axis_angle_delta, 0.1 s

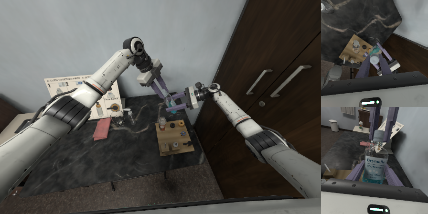R 590 -81 879, 11 89 -45, 99 -9 7, 70. L 586 -52 972, 2 -45 -89, 80 -53 29, 33. Base. Head -4 48. Camera 149 -5 1347, 67 -4 -74, -7 -100 0

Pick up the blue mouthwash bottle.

right position: 0.0 0.0 0.0; rotation: -0.23 0.39 -0.89 0.2; gripper: 6.3
left position: 0.0 0.0 0.1; rotation: -0.02 0.46 0.89 24.1; gripper: 2.4
base: 0.0 0.0 0.0
head: 0.0 -0.1
